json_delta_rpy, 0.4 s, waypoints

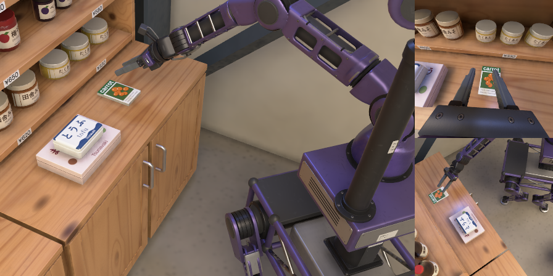R 678 458 130, 47 62 -63, 75 -65 -7, 40. Camera -609 753 1097, 66 -31 -69, -35 -93 8

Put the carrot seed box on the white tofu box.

{"arm": {"position": {"x": 48.5, "y": 18.9, "z": -52.1}, "rotation": {"roll": -4.4, "pitch": -1.2, "yaw": -10.4}}}
